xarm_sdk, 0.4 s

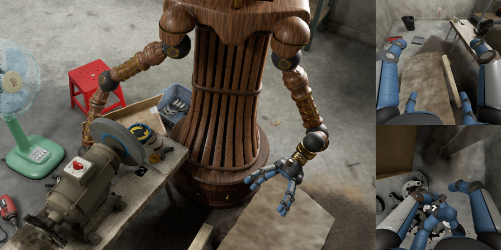R 261 -673 98, -6 12 -99, 100 5 -5, 10, tips 0 -11 178, 48 0 179, -1 18 176, 26 0 113. L 642 195 745, 66 -56 -50, -13 -74 66, 195, tips 0 110 179, 110 0 179, 0 -110 179, -110 0 179. Base. Camera 1488 -30 2021, -67 -7 -74, -14 99 3
right.set_servo_cartesian([261.1, -673.2, 98.5, -176.9, -7.0, 92.6])
right.set_gripper_position(43)
right.move_thumb(0.0, -11.5, 178.0)
right.move_index(47.6, -0.2, 179.0)
right.move_middle(-1.3, 18.0, 176.1)
right.move_ring(25.7, 0.0, 113.2)
left.set_servo_cartesian([641.9, 195.0, 745.1, 126.9, -34.3, 26.8])
left.set_gripper_position(850)
left.move_thumb(0.0, 109.7, 178.9)
left.move_index(109.8, 0.0, 178.8)
left.move_middle(0.0, -109.8, 178.8)
left.move_ring(-109.8, 0.0, 178.8)
base.move(0.0, 0.0, 0.0)

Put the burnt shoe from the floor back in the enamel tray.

right.set_servo_cartesian([255.6, -681.9, 117.0, -176.5, -6.8, 92.1])
right.set_gripper_position(0)
right.move_thumb(0.0, -3.8, 173.5)
right.move_index(47.6, -0.2, 178.9)
right.move_middle(-1.0, 7.7, 170.6)
right.move_ring(25.8, 0.0, 114.0)
left.set_servo_cartesian([641.9, 195.1, 745.1, 126.9, -34.2, 26.9])
left.move_thumb(0.0, 109.7, 178.8)
base.move(0.1, 0.1, 0.0)
